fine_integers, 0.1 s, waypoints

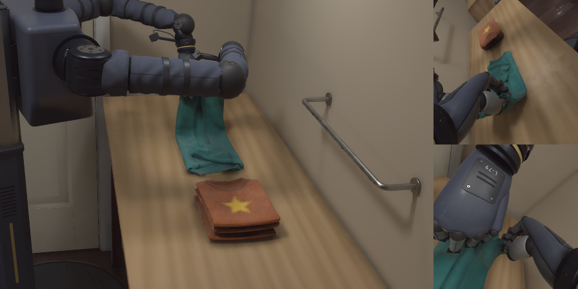R 600 38 153, 5 16 -99, 44 88 17, 0, tips 15 38 124, 21 52 126, 4 52 127, -12 47 122, -28 49 109. L 493 68 144, 5 17 -98, 17 97 18, 0, tips 12 -49 119, 22 -57 125, 3 -60 126, -13 -52 122, -28 -53 109. Camera -372 -1442 864, 49 74 -46, 85 -52 7
60042,3762,15306,7037,30347,2609,0,1464,3752,12404,2103,5232,12596,401,5202,12653,-1231,4705,12151,-2766,4909,10923,49322,6781,14357,2690,30809,2740,0,1157,-4944,11904,2210,-5736,12513,313,-5956,12617,-1251,-5198,12202,-2787,-5332,10896

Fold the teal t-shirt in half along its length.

59814,3003,15897,7056,30413,2519,0,2182,8043,9774,1863,2593,11183,479,3682,11808,-1228,4729,12144,-2742,4934,10915,49100,6017,14950,2697,30808,2741,0,2078,-7713,10121,1998,-3421,11405,521,-4317,11849,-1245,-5158,12188,-2775,-5421,10897
